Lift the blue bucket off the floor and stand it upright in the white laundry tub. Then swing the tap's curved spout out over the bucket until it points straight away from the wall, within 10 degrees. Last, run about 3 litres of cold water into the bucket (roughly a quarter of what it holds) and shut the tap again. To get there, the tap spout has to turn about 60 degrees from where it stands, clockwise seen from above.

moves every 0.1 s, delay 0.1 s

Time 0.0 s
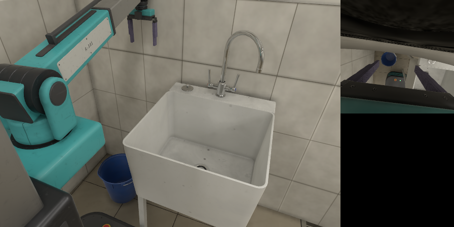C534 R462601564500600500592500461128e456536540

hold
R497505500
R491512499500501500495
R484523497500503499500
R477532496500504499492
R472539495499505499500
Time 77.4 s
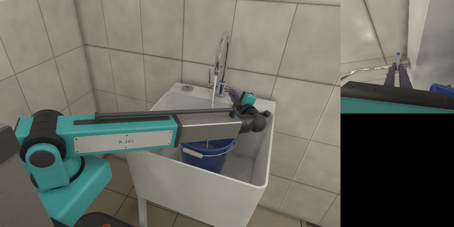C534 R576641503486504599473596492013e562634426

R502495503498502511500
R502493503497501515500
R502492503496501517500
R502492504496501518500
R502492504497502519500
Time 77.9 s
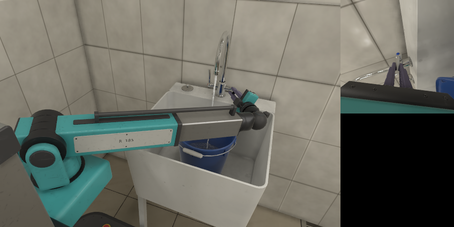C534 R576639504486507599454588488013e562631427

R502491504497502519500
R502491505496502519500
R502491505496502519500
R502490506495502519500
R502490506496503518500
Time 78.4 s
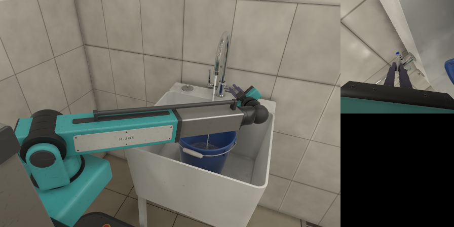C534 R577636505486511598428567482013e563625428

R502490507495503518500
R503490508496503518500
R503489510495502518500
R504489511494502518500
R504490512494503518500
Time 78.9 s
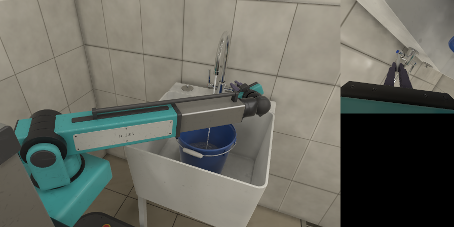C534 R578632508486518597410539480013e564618431

R505490513494504518500
R505491515493504517500
R505492516493503516500
R505494515494503515500
R505496514495503513500
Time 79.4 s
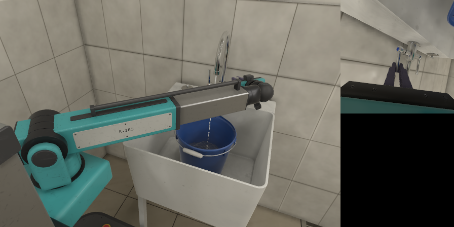C534 R581628515485528595402505483013e568608440

R504497512496502511500
R504498511496502510500
R504499510496502509500
R503499508496502507500
R502499506
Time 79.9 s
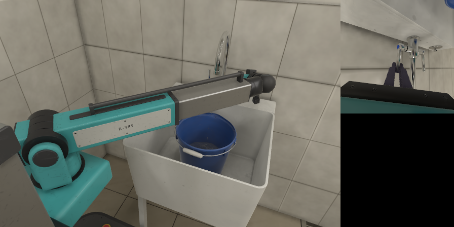C534 R583628519484534593401489487013e571605445

R502499505500501503500
hold
hold
R500501501500500500500
hold
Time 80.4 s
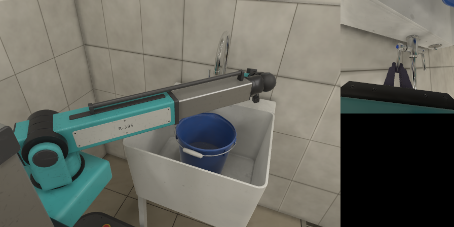C534 R583628520484535592402487488013e571604445

hold
hold
R500500500500500500500
hold
hold
